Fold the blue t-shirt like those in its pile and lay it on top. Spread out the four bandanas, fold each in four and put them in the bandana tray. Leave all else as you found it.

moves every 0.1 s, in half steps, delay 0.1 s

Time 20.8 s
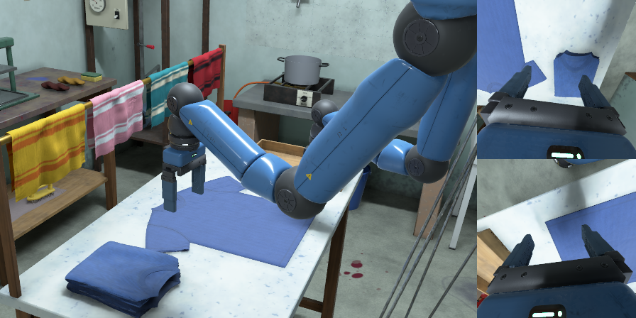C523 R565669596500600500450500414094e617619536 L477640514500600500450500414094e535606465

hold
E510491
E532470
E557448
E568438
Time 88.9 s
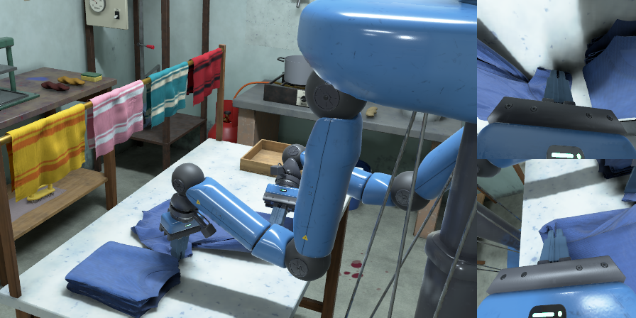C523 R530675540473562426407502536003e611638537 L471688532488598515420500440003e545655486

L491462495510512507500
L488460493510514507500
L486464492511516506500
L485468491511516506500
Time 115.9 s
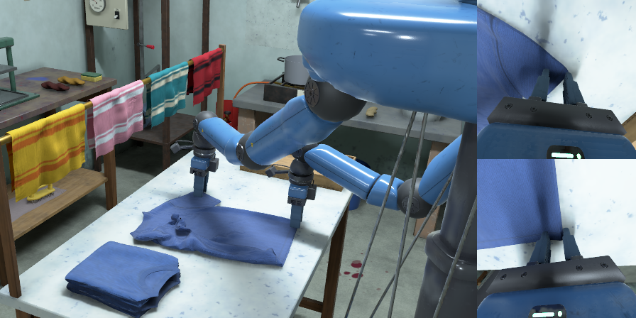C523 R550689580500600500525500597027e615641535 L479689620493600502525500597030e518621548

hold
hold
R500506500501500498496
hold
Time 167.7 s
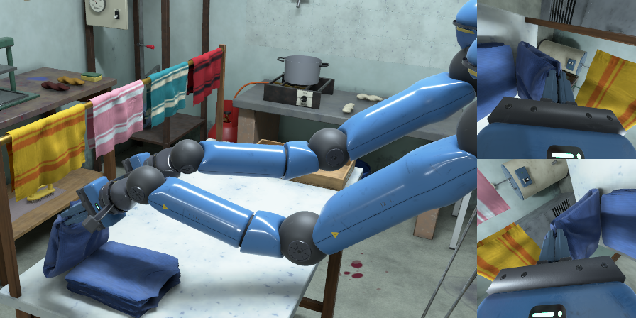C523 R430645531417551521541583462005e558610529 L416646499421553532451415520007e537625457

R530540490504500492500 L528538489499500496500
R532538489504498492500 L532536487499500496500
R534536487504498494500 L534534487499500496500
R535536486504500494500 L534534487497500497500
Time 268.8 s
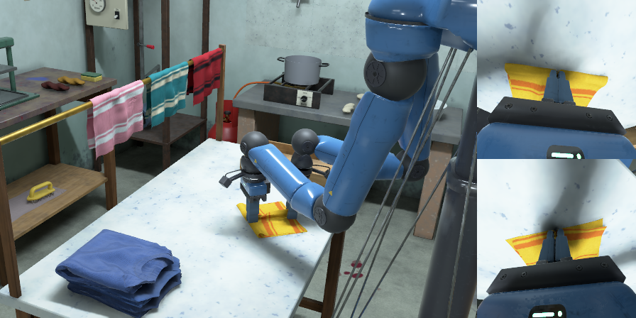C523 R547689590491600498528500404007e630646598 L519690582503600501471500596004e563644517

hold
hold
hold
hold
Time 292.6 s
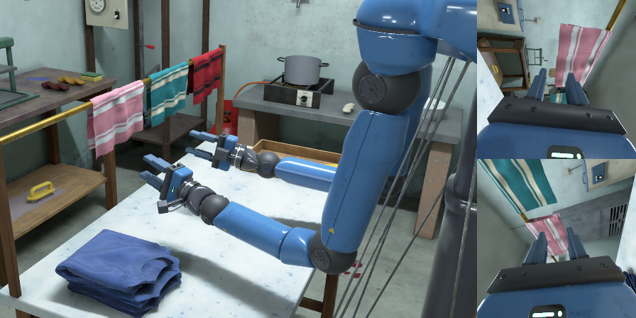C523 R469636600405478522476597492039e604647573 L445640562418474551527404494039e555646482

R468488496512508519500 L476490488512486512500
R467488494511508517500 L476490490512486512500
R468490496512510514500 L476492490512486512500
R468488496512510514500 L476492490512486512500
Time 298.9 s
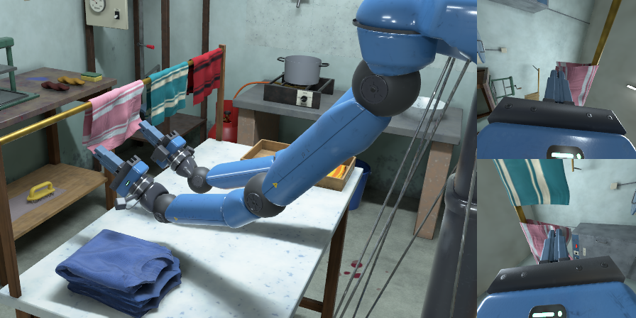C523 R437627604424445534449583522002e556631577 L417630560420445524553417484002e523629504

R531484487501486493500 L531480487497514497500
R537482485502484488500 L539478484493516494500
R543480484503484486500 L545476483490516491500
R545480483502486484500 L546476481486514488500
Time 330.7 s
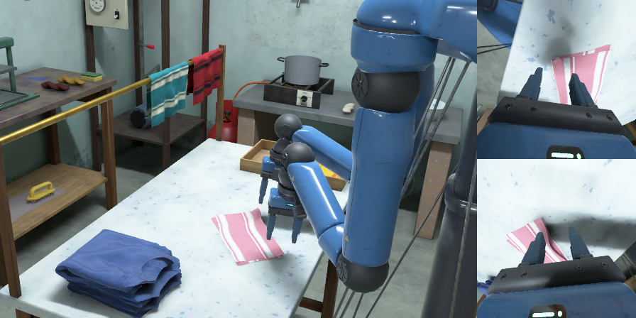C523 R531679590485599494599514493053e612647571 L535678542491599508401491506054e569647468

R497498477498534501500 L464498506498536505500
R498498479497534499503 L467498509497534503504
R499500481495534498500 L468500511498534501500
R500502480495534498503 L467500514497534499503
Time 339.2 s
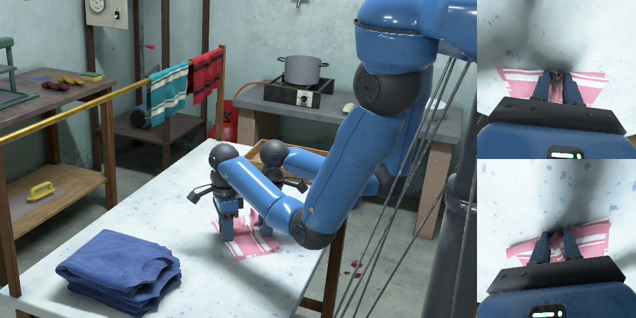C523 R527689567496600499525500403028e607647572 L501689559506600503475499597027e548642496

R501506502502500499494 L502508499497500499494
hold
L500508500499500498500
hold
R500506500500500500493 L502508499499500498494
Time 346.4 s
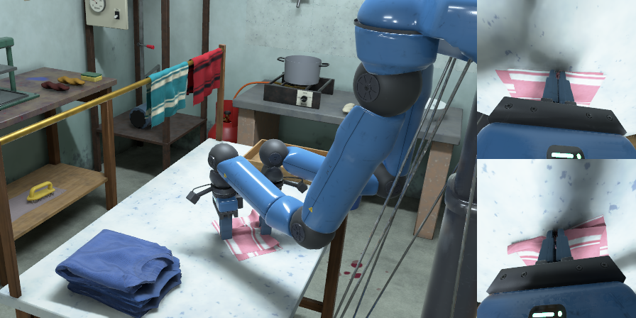C523 R527689567497600499526500403007e607647572 L501689559507600503475499597006e547642496

R497476499500494500495 L497474499497494503500
R496464495500494500500 L495462498498494505500
R492456492501496502500 L494456496500496506500
R489452489502498506500 L491452493505498507500
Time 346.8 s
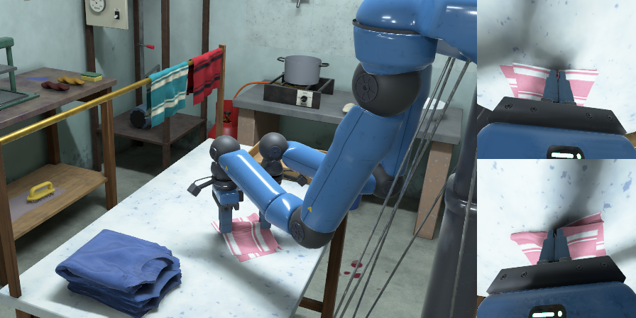C523 R527683566496600499530500404005e606647572 L500683558503600501471500596006e547642497

R484450487507500512500 L484450487509498507500
R480450484510502518500 L480450484514500507500
R477456481508502520500 L479456481516500506500
R474462478508502518500 L476462478514500507500
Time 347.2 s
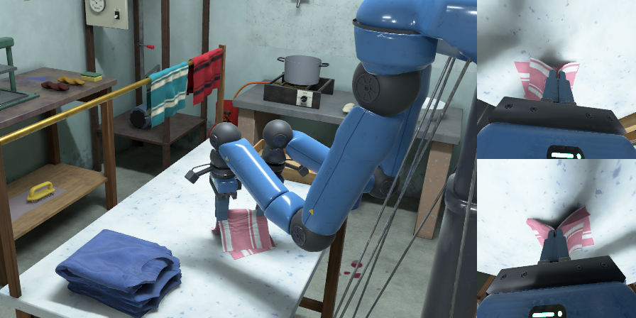C523 R523672563486599504529508405003e603647571 L497672555498599510471490595006e548642495

R473470477505502511500 L471470477508500508500
R470476475500502504500 L469478478503502507500
R467482473499502503500 L467482477500502506495
R466484471497504503500 L463484474499504507500
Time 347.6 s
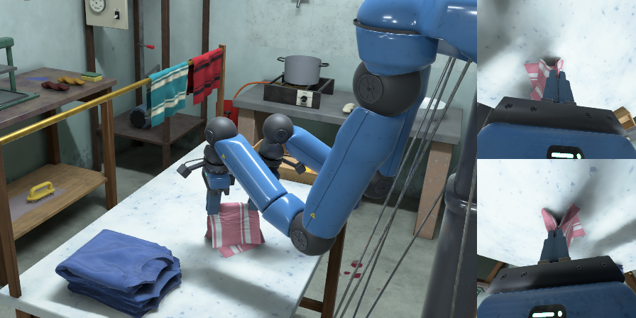C523 R516665558479597507526513404003e598647570 L490666550492598516472483595005e547643492

R463484468494504502500 L462484470498506510500
R461486464494504502500 L461486469497506508500
R464490465494504502500 L463492472497504508500
R466494471494504500500 L464496476496504506500
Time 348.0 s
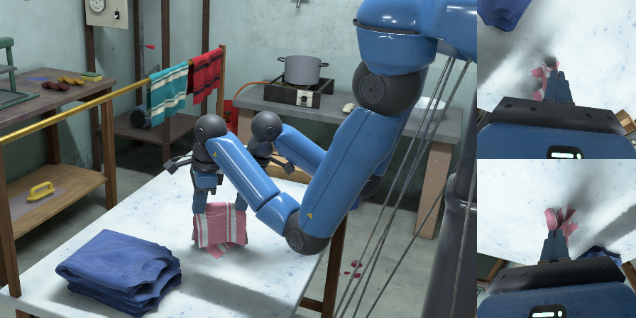C523 R508662550477597504523510403003e589645567 L482662544487598514477483596002e544642491

R474498478494504500500 L473496481498504505500
R482498484494502502500 L481498486497504503500
R492498490 L491500493499502503500
hold
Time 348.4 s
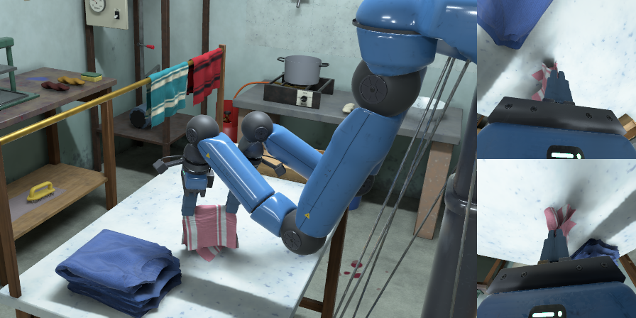C523 R503662546477597501521506402003e584644565 L476662540485598513480484597002e542642491

hold
hold
hold
hold
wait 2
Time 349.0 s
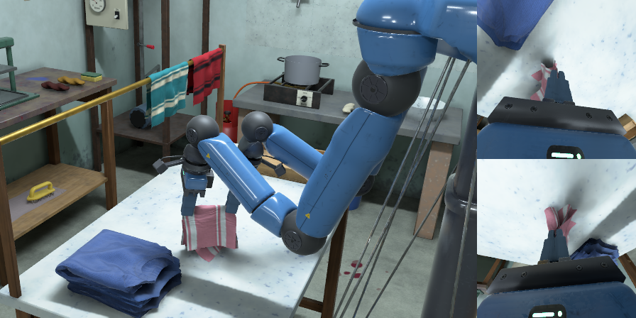C523 R503662546477597501521506402003e584644565 L476662540484598513480484597002e542642490

hold
B501497497
B503489488
B505477475
B507465462
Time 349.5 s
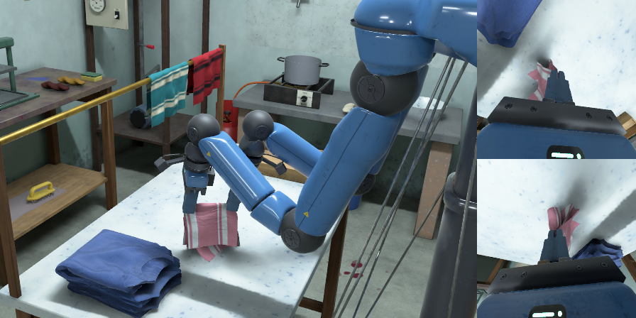C523 R504662551477597502518507402003e585644567 L477662546485598514483483597002e542642494

B509454451
B511446443
B511442438
B511440434
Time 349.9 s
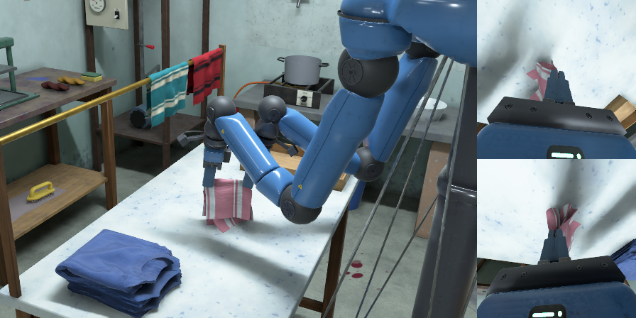C523 R519662595477597505500506400003e602644596 L491662595487598516501484599002e546642532

B510440434
B510443438
B510448443
B509456452
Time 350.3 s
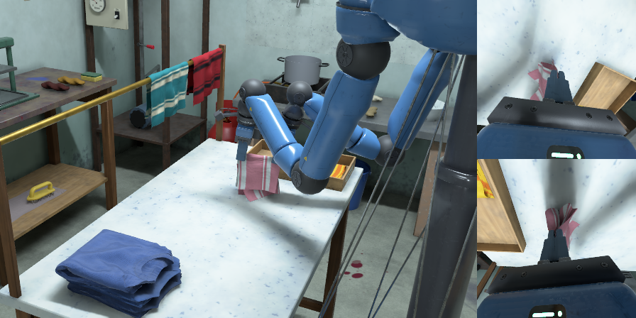C523 R543662635479597510481505402003e624644620 L516662641490598518520484597002e557642569

B507465462
B505476474
B503489487
hold
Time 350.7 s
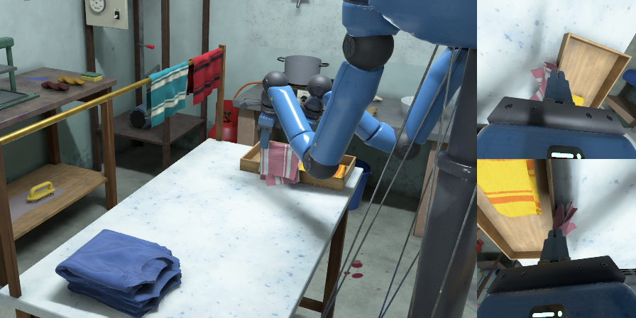C523 R556662652479597511473505404003e635644630 L529662659492598518528485595002e564642584

hold
hold
hold
hold
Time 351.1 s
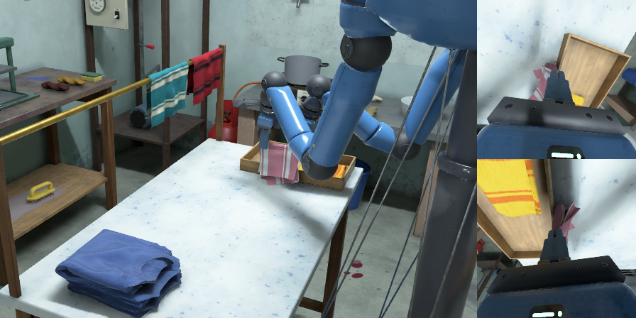C523 R554662650480597512473506404003e635644629 L528662658493598519528483595002e564642583

hold
hold
hold
hold
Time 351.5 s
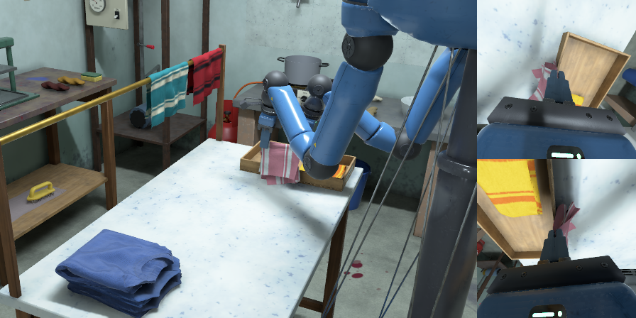C523 R555662651480597512473506404003e635644630 L529662659492598519528484595002e564642584

hold
hold
hold
hold
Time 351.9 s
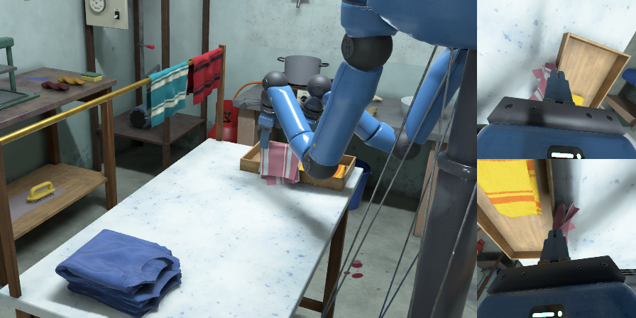C523 R555662651480597512473506404003e635644629 L528662658492598519528484595002e564642584

hold
R493498502500502500500 L493498502500502500500
R486496507501504498500 L485496509498504499500
R478494511504508498500 L477494515500506497500
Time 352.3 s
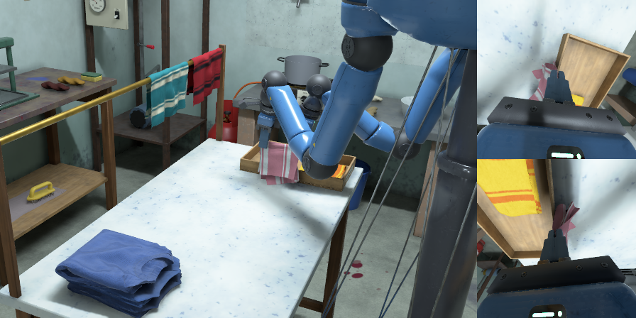C523 R554662651480597512472506404003e635644630 L527662659493598519529484594002e563642584

R473494514504510498500 L472494518500508497500
R473496517501508498500 L474494522498508496500
R475496518500508497500 L478496526498508496500
R485498519498508499500 L486498527495506496500
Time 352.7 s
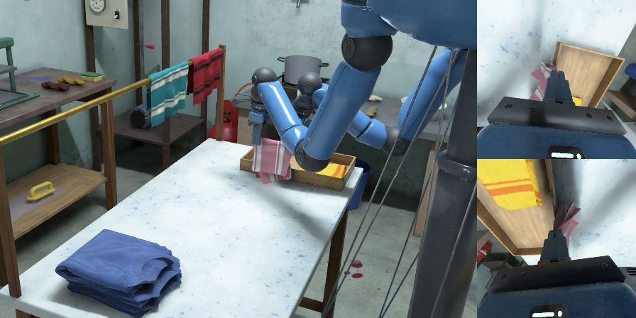C523 R548661655483597515466508406003e628641631 L522661663497598518534484593002e559639589

R496500520496504499500 L496500527493506496500
R503504528493502499500 L505504535490504497500
R508508535490502500500 L508508540484502497500
R511510537488502498500 L511510540483502499500
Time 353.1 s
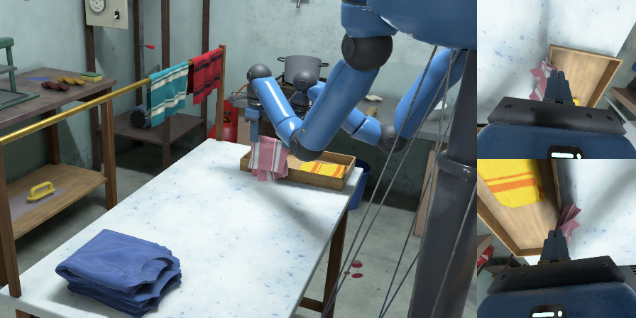C523 R547661660484598511463505407003e625640634 L521662671500599511537490592002e555634597

R514512540488502498500 L513510541484502500500
R515514538493500496500 L514512540490502500500
R513514534497500495500 L515512536497502497500
R515514533499500494500 L515514533499500494500
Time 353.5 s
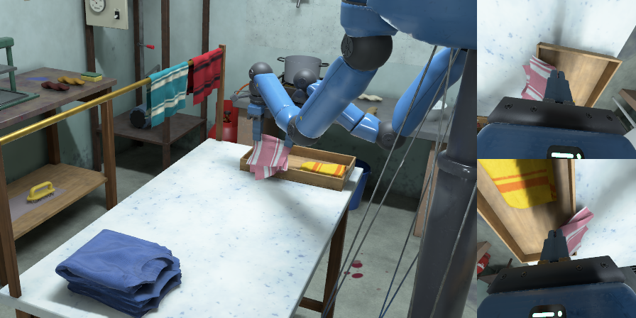C523 R550664669486599504463499407003e625639638 L524664680501600500538499592002e554627608

R515516533501500493500 L513516531
R513520531499500492500 L511520530
R513522531498502493500 L511522530
R513524529495500496500 L513524529498500499500
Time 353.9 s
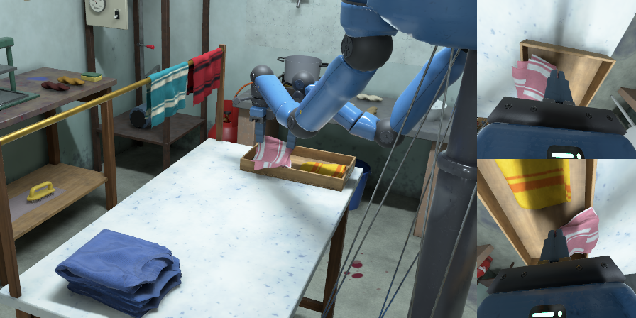C523 R553669676492600503462500407003e625639641 L527669687504600500538498593002e554623613

R511526527491500498500 L512526526496500502500
R511530525490500500500 L511528525495500503500
R509530523490500500500 L510530526495500503500
R509530523492500501500 L509528523
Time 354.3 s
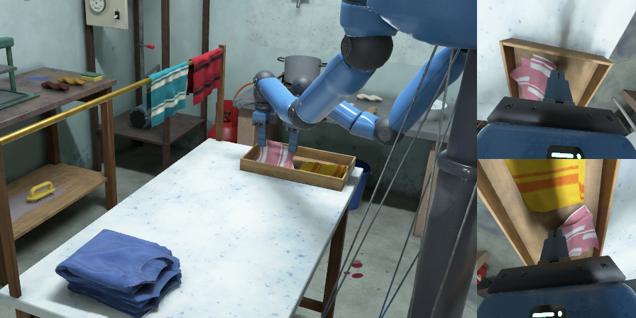C523 R555675682494600496463494407003e625638644 L530675693503600496538502593002e554618619

R509530523493500502500 L509528523499502504500
R509526518 L509528520
R507522516499500502500 L507522516499500504500
R505518512 L504516511
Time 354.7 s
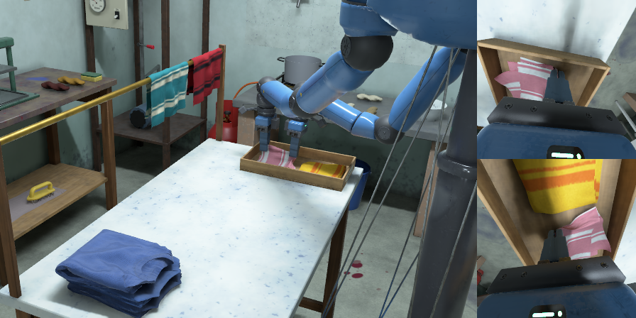C523 R557682687493599492463490408003e626638647 L531682698500600495538505592002e555612625

R504512508 L504512508502500504500
R502506504498500499500
hold
hold
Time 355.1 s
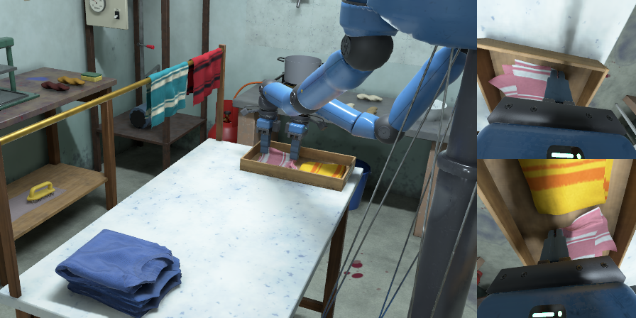C523 R558684689493599491463489408003e627638648 L532684699498600496538505592002e556609627

hold
hold
hold
R503500500
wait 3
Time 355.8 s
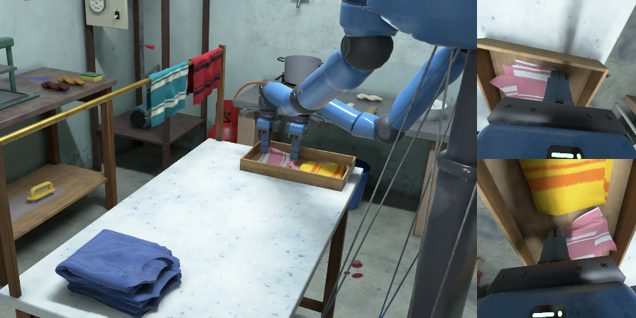C523 R558684689493599491463489408003e627638648 L532684699498600496538505592002e556609627

R500492497503500500500 L500492497500500497500
R498482493 L498482496501500496500
R496470489504502498500 L495470491504500495500
R496460486507502498500 L494460485505500494500
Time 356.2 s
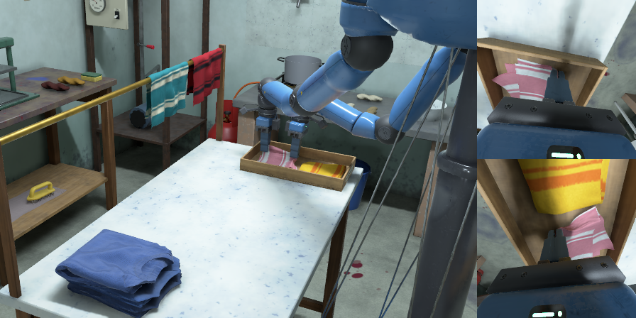C523 R558681688493599492463490408003e627638647 L532681699500600496538503592002e555611626

R493454484510500498500 L494454482505500494500
R494450482510500498500 L494450482504500495500
R497444482510500503500 L495446481506500499500
R501442483512500507500 L498442480507498501500
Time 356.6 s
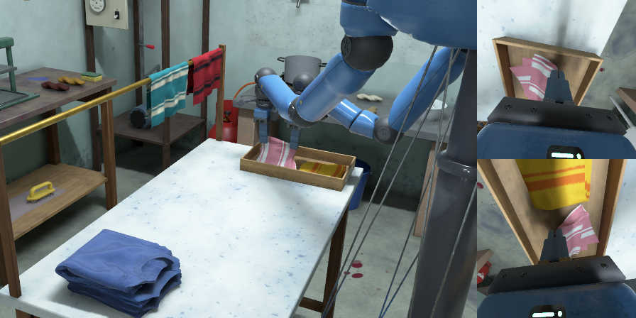C523 R556669684493600501462498407003e625638645 L530669694503600502538497592002e555619618

R507440479514500514500 L505440478509498505500
R511442478516498521500 L509440476509498508500
R515450476516498521500 L513450475509496508500
R515462476517498517500 L514462473509496505500
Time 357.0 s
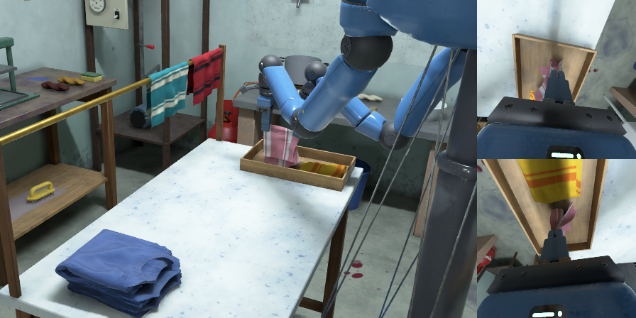C523 R558658680481597511463504407003e629640641 L532657690500600509537492593002e557623614

R516476474515498510500 L514476470509496502500
R519486471512498505500 L517486467510496500500
R525492469512498502500 L522492464511494499500
R531492466514498501500 L527494460513494497500
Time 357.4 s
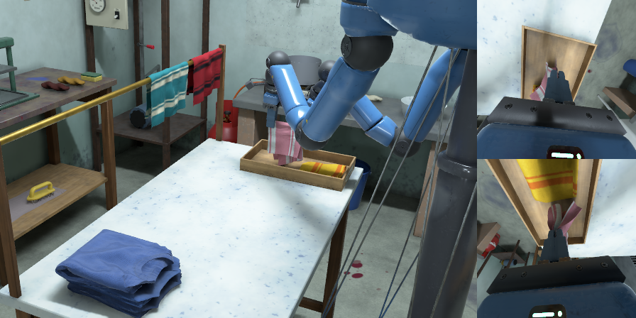C523 R562653674474594522464511407003e636644635 L535652683498599516534485593002e560630607

R536492462513496500500 L534494455515494494500
R540494461511496499500 L537496452515492494500
R539498462511496499500 L537498455515492494500
R535498467510498498500 L532498461512494495500
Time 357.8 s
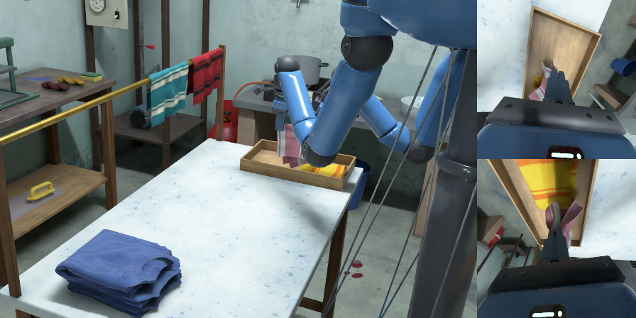C523 R570651665472591530467520408003e645646629 L543651672500596527528474592002e564638595

R528498476508498496500 L524500471509496495500
R518500484505498497500 L518502481508496496500
R510502490 L510502490
hold
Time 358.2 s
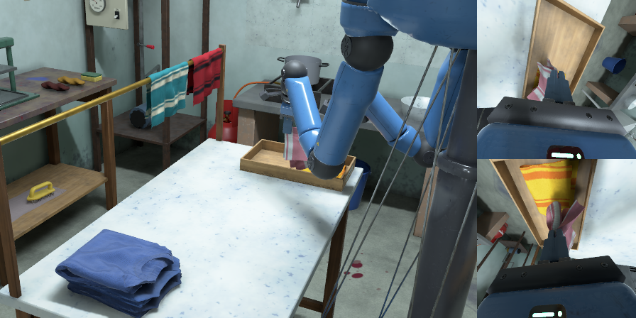C523 R575651660474590534469526409003e652647626 L548651666502594534524466591002e567642585

R500498500
hold
hold
hold
B500500503
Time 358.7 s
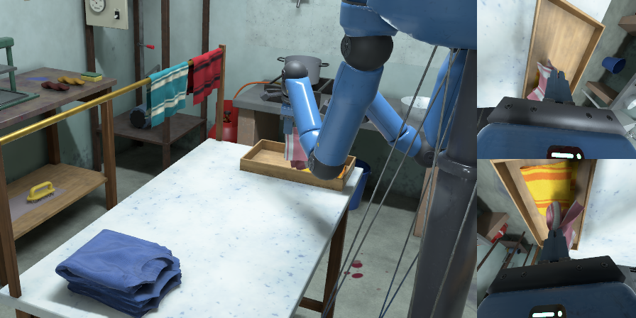C523 R576651660474590534469526409003e653647626 L548651666502594534524466591002e568642584

B500502514
B499505529
B498507542
B498509553
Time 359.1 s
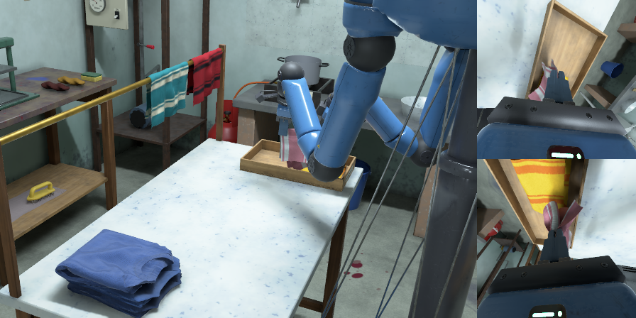C523 R570651656471590532475525407003e650647626 L542651660499594534518467592002e566642581

B498510562
B497511568
B496511570
B497511568
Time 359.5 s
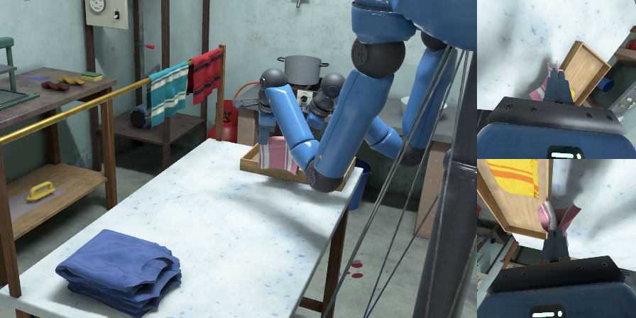C523 R552651638466590526493526404003e637647625 L524651637493594534500466594002e564642565

R502498499501500502500 B498510563
B498508555
R501500502 B498507544
B499505530
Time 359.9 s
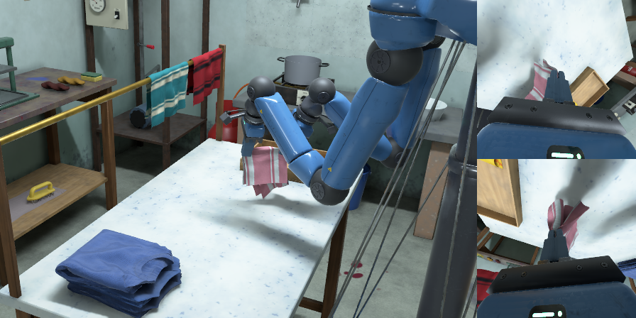C523 R539651618461590520511526404003e625647621 L512651612487594532483466592002e565642548

B499502515
hold
hold
hold
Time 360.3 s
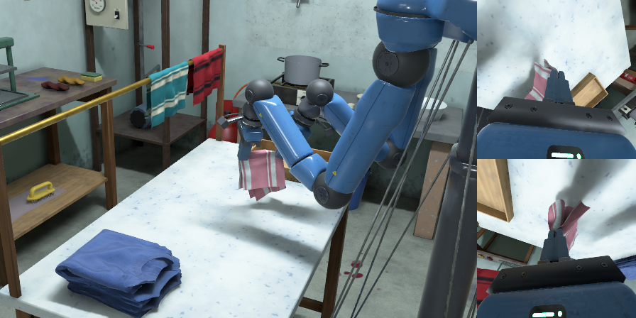C523 R537651614460590518515526405003e622647620 L510651607485594531479466592002e566642543

hold
hold
hold
hold
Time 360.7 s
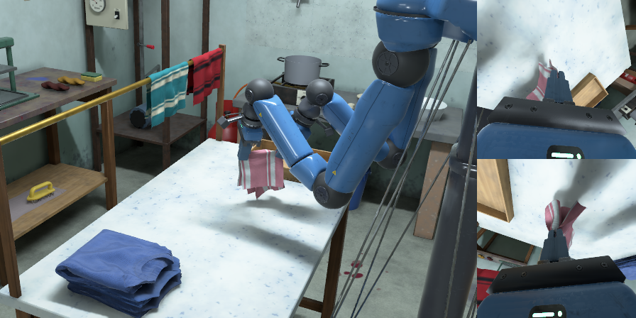C523 R537651614460590518515526405003e622647620 L510651607486594531479466592002e566642543

hold
hold
hold
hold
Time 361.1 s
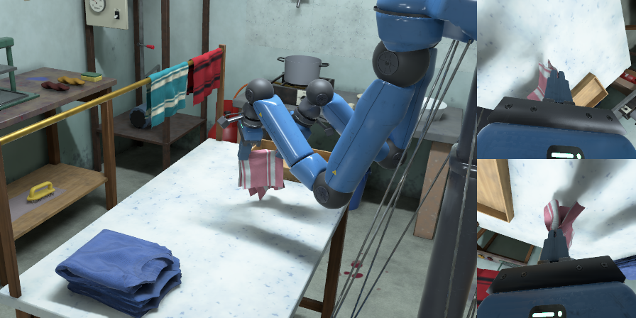C523 R537651614460590518515526405003e622647620 L510651607486594531479466592002e566642543

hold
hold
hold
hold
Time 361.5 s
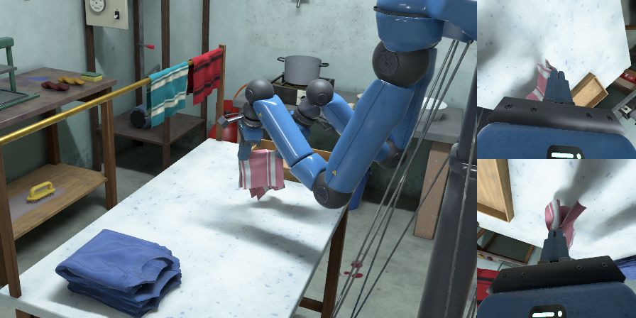C523 R537651614460590518515526405003e622647620 L510651607486594531479466592002e566642543

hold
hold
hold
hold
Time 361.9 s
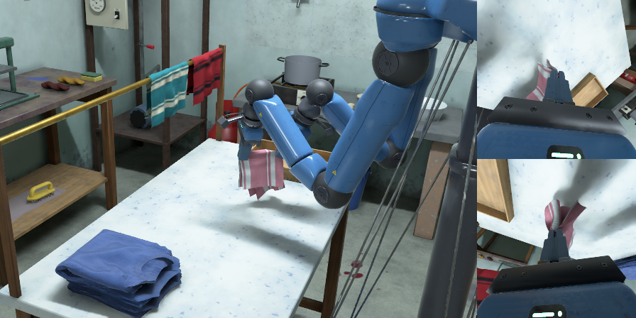C523 R537651614460590518515526405003e622647620 L510651607486594531479466592002e566642543

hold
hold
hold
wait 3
R500506500497498497500 L500506500497500499500
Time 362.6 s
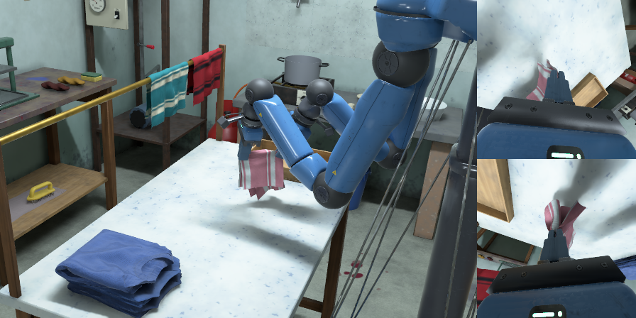C523 R537651614460590518515526405003e622647620 L510651607486594531479466592002e566642543

R502512499493496494500 L502512499494498500500
R503518501491496493500 L503518501490498502500
R505524502489496489500 L505524502487498501500
R510528502489494489500 L508528503487498499500
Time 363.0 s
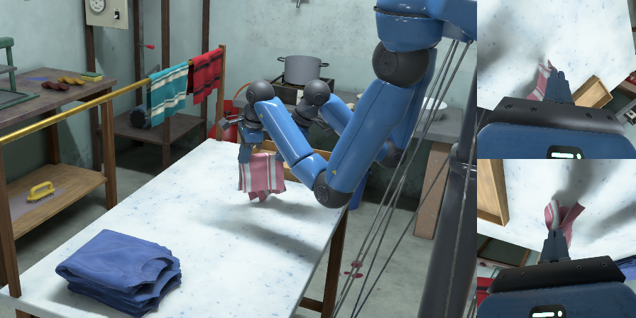C523 R538654614464593512518520404003e622647620 L511654607485595526478471593002e566642544

R512528504491496489500 L512530504488498498500
R519528505492496490500 L519526505492498497500
R525526507494496492500 L525524507494500496500
R527522508496498491500 L528524505494500496500
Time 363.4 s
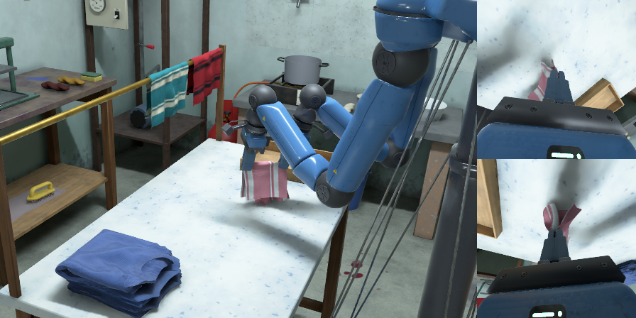C523 R541661615471596504523511403003e624647621 L514661608486597518477479595002e568642545

R528524505498500490500 L528524505493498494500
R527526502499500492500 L525526503493498494500
R524528501501500491500 L524528501492500492500
R519528499500500489500 L521528498492500492500
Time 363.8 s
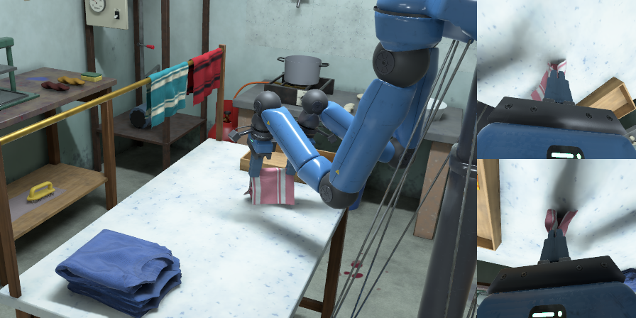C523 R548667616479598503524508403003e630647622 L521667609491599512475486596002e570643545

R517528495500498489500 L517530495492500492500
R515528494500498489500 L515528494493500494500
R513524495498500490500 L512524493494500496500
R509518496497500493500 L508516494494500496500
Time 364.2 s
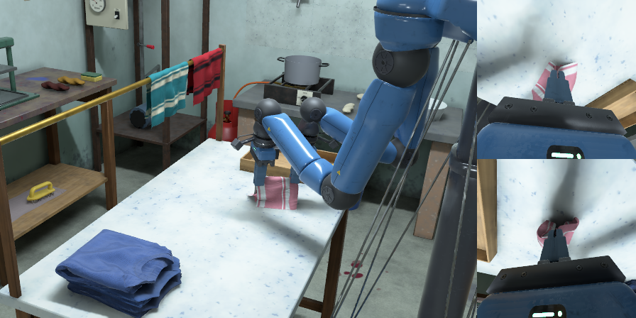C523 R551673615486599502525506403003e631647622 L524673608495600507475492596002e571643544

R506512498498500496500 L506512498
R503506497499500498500 L504506498
hold
hold
